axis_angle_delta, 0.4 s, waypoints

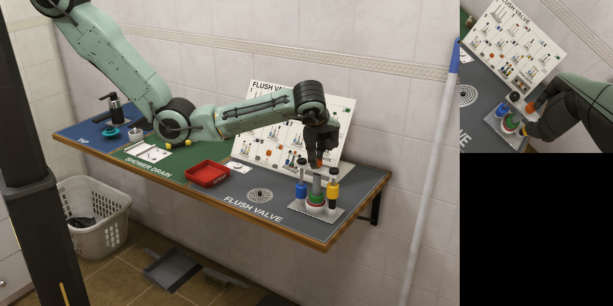R 590 -334 196, 3 0 -100, 88 47 3, 18, tips 19 29 149, 20 81 149, 8 52 90, -13 48 80. Base. Camera -185 -1135 802, 46 75 -47, 84 -55 -6

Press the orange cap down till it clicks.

position: -0.8 0.4 3.5; rotation: -0.26 0.96 -0.02 1.9; gripper: 4.7; thumb: 0.0 -1.6 0.0; index: -0.1 2.6 0.1; middle: 0.0 0.0 0.0; ring: 0.0 0.0 0.0
base: 0.0 0.0 0.0
